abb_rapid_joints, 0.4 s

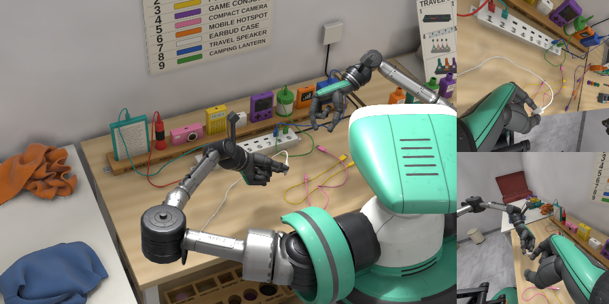R joints 82 45 -56 89 126 -79 4, 475 -73 245, -61 42 -67, 57 82 0, 12, tips 14 28 124, 15 65 125, 7 44 74, -10 40 66, -22 39 59. L joints 103 59 -100 108 125 -50 81, 465 48 145, -39 -89 -25, -56 2 83, 3, tips 16 -34 124, 16 -60 126, 7 -45 63, -10 -42 56, -22 -42 51. Torso joints 200. Base. Camera -596 688 1324, 67 -31 -67, -41 -91 1
T_ROB_R: MoveAbsJ [81.9,45.5,-55.9,89.0,125.7,-79.4,3.6], vmax, fine, tool0;
T_ROB_R: g_MoveTo 11.6;
T_ROB_R: Set_thumb [14.5,28.1,124.0];
T_ROB_R: Set_index [15.2,65.3,125.0];
T_ROB_R: Set_middle [6.6,43.9,74.0];
T_ROB_R: Set_ring [-9.9,39.9,66.2];
T_ROB_R: Set_little [-21.5,38.6,59.4];
T_ROB_L: MoveAbsJ [102.5,59.0,-99.5,108.3,124.9,-49.7,81.1], vmax, fine, tool0;
T_ROB_L: g_MoveTo 3.4;
T_ROB_L: Set_thumb [15.8,-34.3,123.9];
T_ROB_L: Set_index [15.9,-60.1,125.9];
T_ROB_L: Set_middle [6.7,-45.4,62.6];
T_ROB_L: Set_ring [-10.0,-42.3,56.2];
T_ROB_L: Set_little [-22.0,-42.0,51.0];
Set_torso [200.4];
Set_base [0.0,0.0,0.0];

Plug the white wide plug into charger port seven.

T_ROB_R: MoveAbsJ [79.1,44.0,-57.1,89.4,123.5,-76.4,2.3], vmax, fine, tool0;
T_ROB_R: g_MoveTo 11.7;
T_ROB_R: Set_thumb [14.5,28.0,124.0];
T_ROB_R: Set_index [15.0,65.6,125.0];
T_ROB_R: Set_middle [6.5,43.8,74.0];
T_ROB_R: Set_ring [-9.9,39.9,66.3];
T_ROB_R: Set_little [-21.3,38.6,59.4];
T_ROB_L: MoveAbsJ [89.1,48.5,-89.1,96.0,140.7,-50.9,57.0], vmax, fine, tool0;
T_ROB_L: g_MoveTo 0.0;
T_ROB_L: Set_thumb [17.0,-46.2,119.9];
T_ROB_L: Set_index [17.3,-48.6,121.2];
T_ROB_L: Set_middle [6.6,-45.4,62.5];
T_ROB_L: Set_ring [-10.4,-41.7,56.7];
T_ROB_L: Set_little [-21.6,-42.0,51.1];
Set_base [-0.1,-0.2,0.0];
